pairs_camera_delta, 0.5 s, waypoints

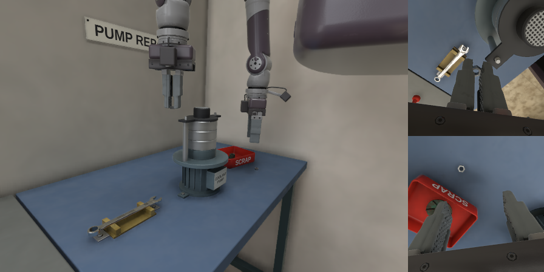R 160 1 687, -3 98 22, -10 21 -97, 66. L -73 -77 488, -4 97 23, 99 6 -10, 11. Base. Camera 276, 3 -97 -23

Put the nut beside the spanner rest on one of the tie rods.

R: position x=+26 y=+76 z=+38 rotation rx=+0.9 ry=-8.1 rz=-1.5 | L: position x=+31 y=-2 z=+6 rotation rx=+0.2 ry=-10.4 rz=-2.7 grip=-11 | base forward=+0 left=+0 turn_left=+0.0
